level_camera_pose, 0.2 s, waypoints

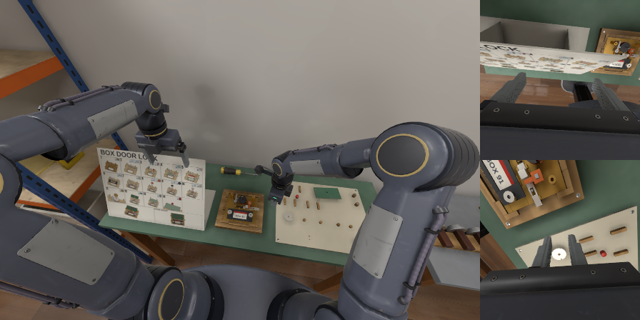R 142 639 360, 0 100 0, 42 0 91, 27. L -233 438 391, 0 100 0, 99 0 -14, 110. Base. Camera 1590, 0 74 67, 100 0 0
R535660340500600500542500591027 L442610348500600500599500486110 B500500500

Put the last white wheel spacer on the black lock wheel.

R549660337500600500552500585027 B500500501
